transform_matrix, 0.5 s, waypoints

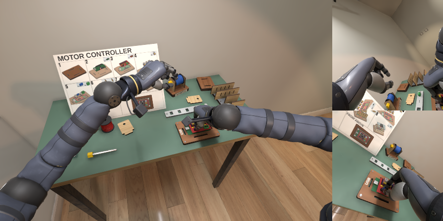R 492 -235 58, 9 0 -100, 99 -7 9, 0, tips 15 41 124, 16 55 125, 6 45 63, -10 43 56, -22 42 51. L 562 -146 242, 35 -68 -65, -29 57 -76, 5, tips 15 -32 124, 15 -62 126, 6 -44 74, -10 -40 66, -21 -39 60. Base. Head -14 46. Camera 128 -19 560, 68 -16 -71, -23 -97 0
right matrix: 0.072 0.993 0.095 0.492 0.997 -0.073 0.003 -0.235 0.010 0.094 -0.996 0.058; gripper: 0.000; thumb: 0.015 0.041 0.124; index: 0.016 0.055 0.125; middle: 0.006 0.045 0.063; ring: -0.010 0.043 0.056; little: -0.022 0.042 0.051
left matrix: -0.891 -0.294 0.347 0.562 -0.455 0.574 -0.681 -0.146 0.001 -0.764 -0.645 0.242; gripper: 0.005; thumb: 0.015 -0.032 0.124; index: 0.015 -0.062 0.126; middle: 0.006 -0.044 0.074; ring: -0.010 -0.040 0.066; little: -0.021 -0.039 0.060
base: 0.000 0.000 0.000
head: -0.236 0.796

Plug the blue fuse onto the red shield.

right matrix: 0.072 0.990 0.121 0.490 0.997 -0.072 -0.002 -0.235 0.007 0.121 -0.993 0.050; thumb: 0.020 0.069 0.110; index: 0.022 0.028 0.111
left matrix: -0.891 -0.295 0.347 0.563 -0.455 0.575 -0.680 -0.146 0.001 -0.764 -0.646 0.242; index: 0.015 -0.061 0.126; middle: 0.006 -0.043 0.074; ring: -0.010 -0.040 0.067
